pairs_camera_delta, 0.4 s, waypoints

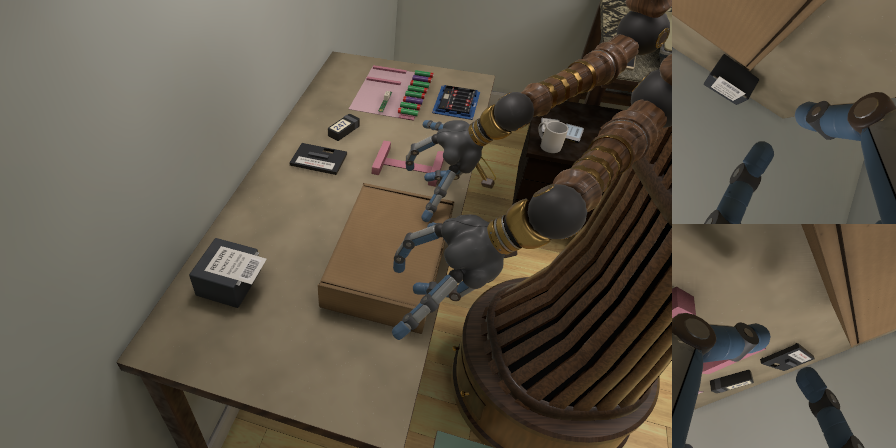R 215 -134 1359, -59 38 71, -80 -39 -46, 40, tips 0 -30 179, 148 -2 155, 0 30 179, -146 0 157. L 138 95 979, -68 40 61, 65 71 26, 34, tips 0 27 179, 142 0 161, 0 -27 179, -146 0 157. Base. Camera 1776, -1 -71 -71

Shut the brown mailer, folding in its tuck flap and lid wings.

R: position x=+0 y=+4 z=+3 rotation rx=+0.7 ry=-0.1 rz=-0.5 thumb thumb_x=+0 thumb_y=+0 thumb_z=+1 index index_x=+1 index_y=-2 index_z=-2 middle middle_x=+0 middle_y=+0 middle_z=+0 ring ring_x=+0 ring_y=+0 ring_z=+0 | L: position x=-7 y=-3 z=-10 rotation rx=+1.2 ry=+0.4 rz=-0.9 grip=-1 thumb thumb_x=+0 thumb_y=+0 thumb_z=+0 index index_x=+4 index_y=+0 index_z=-3 middle middle_x=+0 middle_y=+0 middle_z=+0 ring ring_x=+1 ring_y=+0 ring_z=+1 | base forward=+0 left=+0 turn_left=+0.1
